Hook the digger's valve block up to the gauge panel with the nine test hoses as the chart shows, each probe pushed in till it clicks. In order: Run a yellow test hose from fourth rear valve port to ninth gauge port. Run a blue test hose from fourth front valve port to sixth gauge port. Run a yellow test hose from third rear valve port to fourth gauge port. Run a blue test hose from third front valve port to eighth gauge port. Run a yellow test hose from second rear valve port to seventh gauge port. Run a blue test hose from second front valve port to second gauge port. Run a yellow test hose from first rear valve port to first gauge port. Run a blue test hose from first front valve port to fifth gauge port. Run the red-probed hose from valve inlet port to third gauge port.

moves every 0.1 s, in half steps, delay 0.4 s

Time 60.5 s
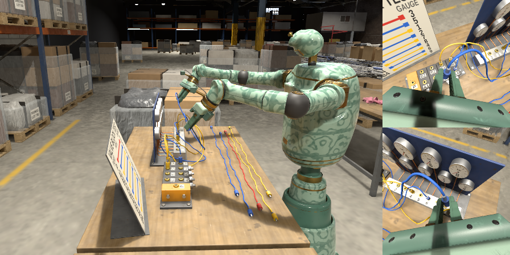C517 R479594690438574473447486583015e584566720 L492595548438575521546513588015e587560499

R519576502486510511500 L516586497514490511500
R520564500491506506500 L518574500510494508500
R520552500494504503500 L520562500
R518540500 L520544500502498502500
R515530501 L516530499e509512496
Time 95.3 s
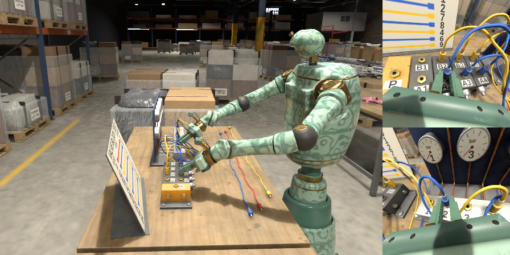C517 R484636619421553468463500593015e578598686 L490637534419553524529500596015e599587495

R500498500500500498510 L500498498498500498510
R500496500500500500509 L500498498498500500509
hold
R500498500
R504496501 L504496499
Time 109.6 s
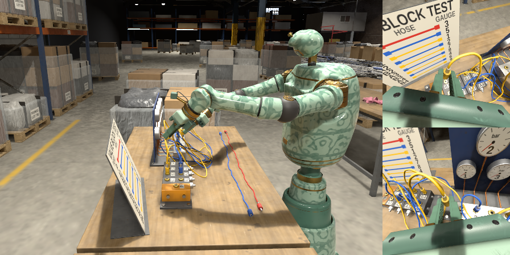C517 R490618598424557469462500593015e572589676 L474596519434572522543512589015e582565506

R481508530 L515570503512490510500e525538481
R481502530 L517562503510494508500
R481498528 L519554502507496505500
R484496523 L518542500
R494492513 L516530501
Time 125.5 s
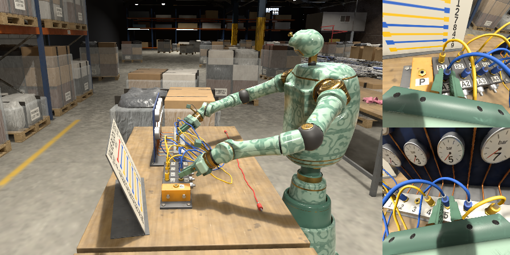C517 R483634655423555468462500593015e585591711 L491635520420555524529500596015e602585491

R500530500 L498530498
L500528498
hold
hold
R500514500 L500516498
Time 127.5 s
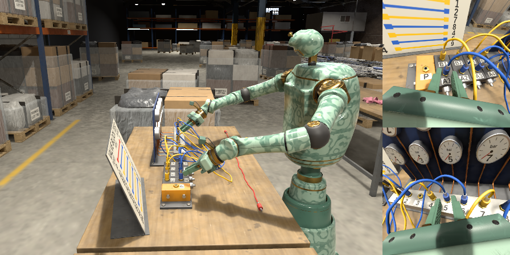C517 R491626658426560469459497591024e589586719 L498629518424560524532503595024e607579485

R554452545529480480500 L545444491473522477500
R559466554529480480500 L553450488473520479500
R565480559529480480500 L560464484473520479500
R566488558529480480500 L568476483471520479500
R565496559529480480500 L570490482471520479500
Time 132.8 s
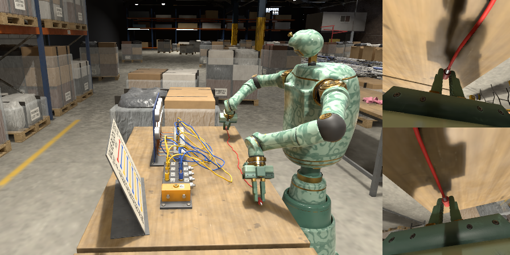C517 R560643722496587550400494501015e612569741 L564644494500586450599505509015e617569478

R469438414474518515500 L461424520524482520500
R466446409472518516500e459478479 L452428517524482518500
R463454407472518516500 L442438517524482518500
R461460406473518518500 L434446515524482520500
R459466404473516518500 L427452512524482520500
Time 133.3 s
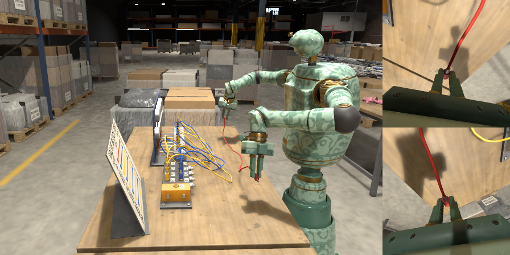C517 R554621704488595530404482520015e609563740 L559623499491595469594518528015e623562475

R454468403473516518500 L425456511524482520500
R451470406473518518500 L422460509524484520500e472490512
R447470408473518518500 L420464508524484520500
R442470412473516518500 L418470506525482522500
R436472415473516518500 L418474506525482522500
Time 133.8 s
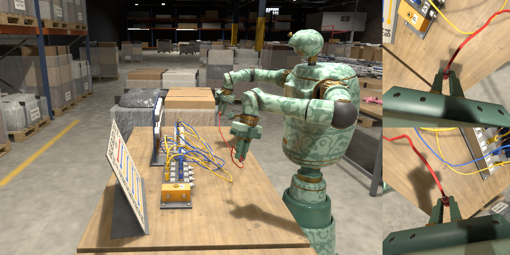C517 R544610679477597509412475540015e596559733 L542608503479597488584524548015e617560477

R431472420473518518500 L415476504524482520500
R426474425473518518500 L415480502524482520500
R417476431473518520500 L415482502522482520500
R412476438473518520500 L414482500523482522500
R407476443473518520500 L413484501525480522500
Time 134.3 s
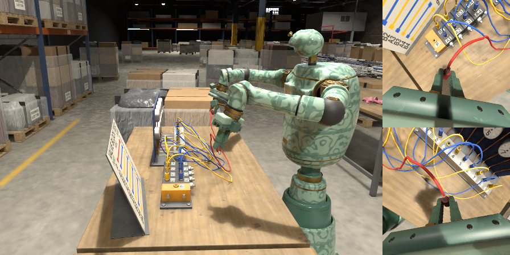C517 R528603656463592492424475559015e585560721 L521600505463593505571525566015e608560481

R404480449473518520500 L413488501524480520500
R401480452473518520500 L412492499524482520500
R400486456473518520500 L418502498522482520500e460514536
R401496464473518520500 L436532498522480520500e478526523
R407514473475518519500 L458562496522480520500e500546508
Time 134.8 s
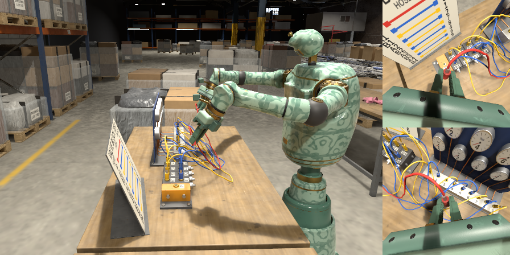C517 R506596639447582478438481576015e575564708 L498595506445582517555519582015e598562489

R437552488477516519500 L483582497522484520500e517554493
R471588500479514516500 L502586498520486517500
R497602507482512514500 L514584499517488513500
R510596508486510511500 L519576502513490512500
R516584507491506508500 L520566500507494507500
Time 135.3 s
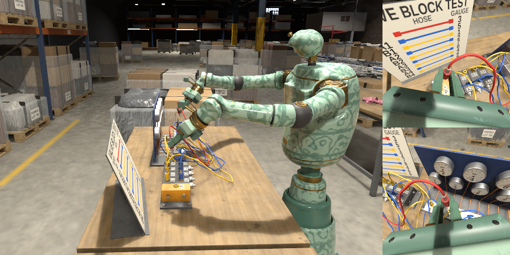C517 R481596629432567470454492588015e571572695 L481602506429567523538508592015e593571494

R518570509 L521554502505496503500
R518552509498502500500 L519538502
R516536507e510516508 L516526501
R509518504 L508512500
hold
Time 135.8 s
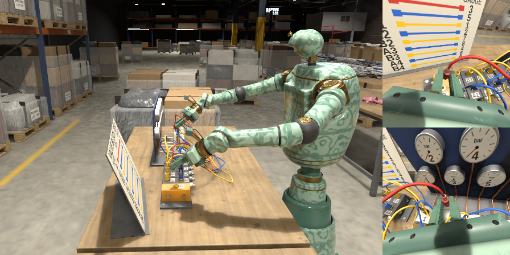C517 R481620630423556469462500593015e577588697 L484622506421557524530500596015e600581491

hold
L502498502
hold
hold
R500514502 L496516503
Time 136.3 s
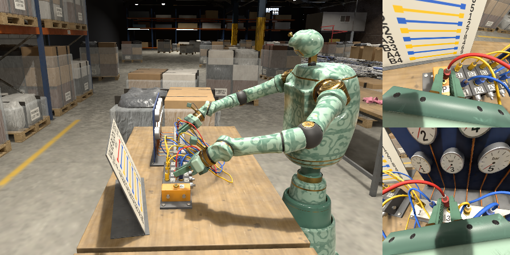C517 R483626630423556469463500593015e578591698 L486627506421556524529500596015e601583490

R500528500 L494530503500500502500
R500530500 L496530503
R502520500 L500520500500498500500
R504510501 L502508500
R504504501 L504504499
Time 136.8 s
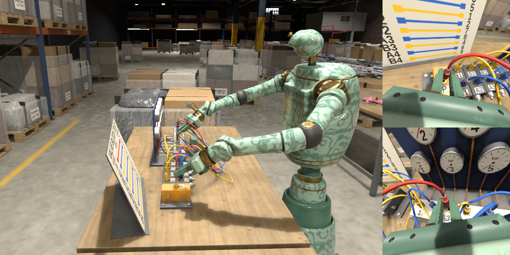C517 R483628631423556469463500593015e578592697 L486629507421556524529500596015e600585492

R502502502
R502502502 L504502499
R502504502 L502506500
R500508500 L500510500
R500510500 L500508500
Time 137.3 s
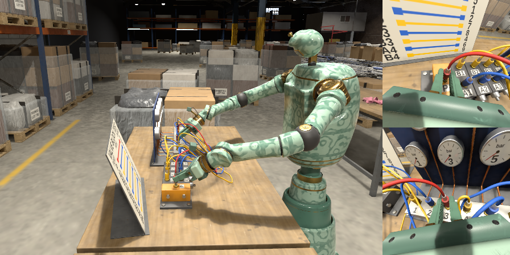C517 R484632631423556469463500593015e579594697 L486633507421556524528500596015e600586493

hold
hold
hold
R500512500 L500508500
R500518500 L500514500
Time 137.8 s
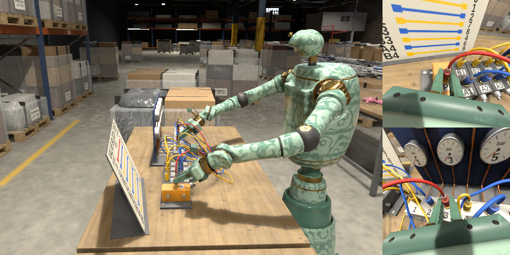C517 R484633631423555469463500593015e579594697 L486634507420556524528500596015e600587493

R500524500 L500520500
R500524500 L500524500
R500530500 L500530500
R500534500 L500530500
R500534500 L500528500
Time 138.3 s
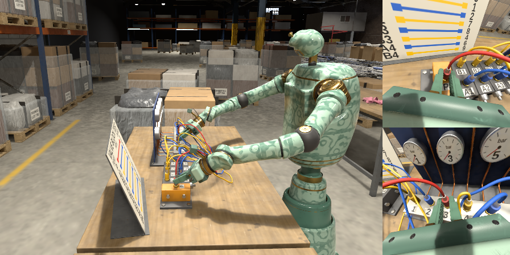C517 R484634631422554469463500593015e579595696 L486635507420555524528500596015e600588494

hold
R500526500 L500528498
hold
hold
R500514500 L500516498
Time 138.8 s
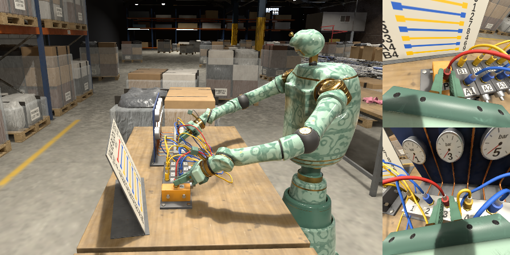C517 R484636631421553468463500593015e580596696 L486636507419553524528500596015e600589495

R500502500 L500504500
R500498500 L500500500
R500498500502500498510 L500500500499500496510
R500498500500500500509 L500498500500500500509
hold
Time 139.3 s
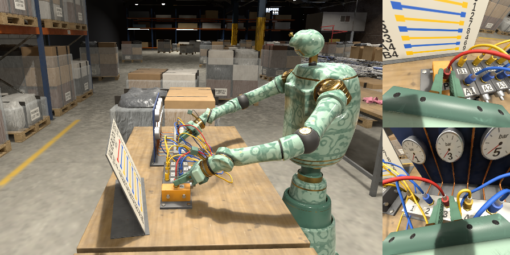C517 R484636631422555469463500593015e580596696 L486636507420555524528500596015e601589494

R500498502
R503496504 L504496499
R518480509 L519480494
R538460515 L537458491e534460457
R553434522e515476558 L555432487e550446445
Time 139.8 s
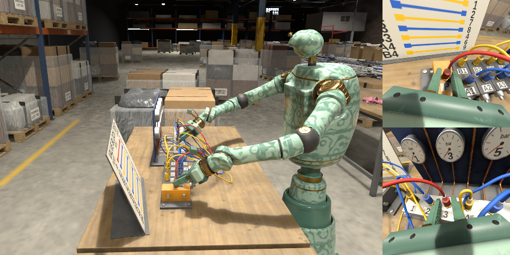C517 R484635631423556469463500593024e579595696 L486636507420556524528500596024e600588494

R558414525500498500540e517464564 L562414486500502500540
R555404522500498500540e513460557 L558404485500502500540
R549402519500500500540e509458547 L550402486500502498540
R538408515500500500540 L539408490500502498540
R529422511500500500534 L529420494500500500540
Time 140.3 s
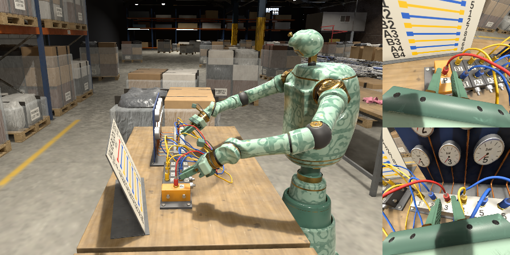C517 R493623635423555469462500593036e583591707 L496624504420556523528500596036e610578483

R520440506 L520440496500500500516
R511460504 L512460498
R504478501 L504478499
hold
hold
